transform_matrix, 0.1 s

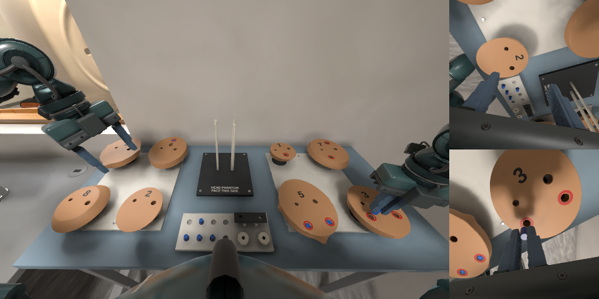R 306 -388 106, -1 1 -100, -34 -94 -1, 10. L 385 263 207, 0 -26 -97, 86 -49 13, 70. Base. Head 0 40. Camera 114 0 458, 76 0 -64, 0 -100 0
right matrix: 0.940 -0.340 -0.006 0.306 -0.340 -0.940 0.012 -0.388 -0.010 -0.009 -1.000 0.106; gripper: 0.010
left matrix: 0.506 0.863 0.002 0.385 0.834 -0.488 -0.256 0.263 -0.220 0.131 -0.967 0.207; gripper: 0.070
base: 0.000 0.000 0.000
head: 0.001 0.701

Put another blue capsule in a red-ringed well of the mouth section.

right matrix: 0.940 -0.341 -0.006 0.306 -0.341 -0.940 0.006 -0.392 -0.008 -0.003 -1.000 0.096; gripper: 0.000
left matrix: 0.506 0.862 0.002 0.386 0.834 -0.489 -0.254 0.263 -0.218 0.130 -0.967 0.207
